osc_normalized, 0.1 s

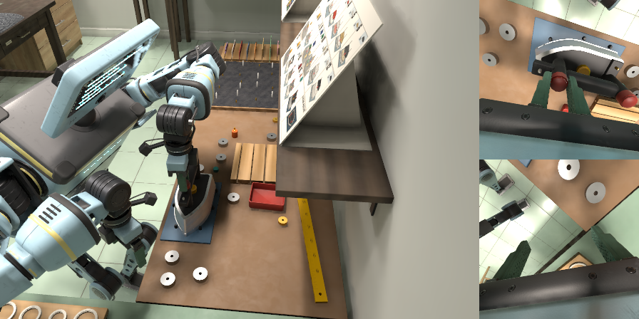R 405 -200 109, -1 0 -100, 95 -30 -1, 97. L 446 16 163, 0 0 -100, -36 93 0, 25. Base. Camera 882 -586 862, -31 70 -65, 92 40 -1

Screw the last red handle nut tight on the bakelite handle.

[0.000, 0.000, 0.000, 0.000, 0.000, 0.000, -0.77, 0.002, 0.003, 0.001, 0.000, 0.001, -0.326, 1.00, 0.000, 0.000, 0.000]
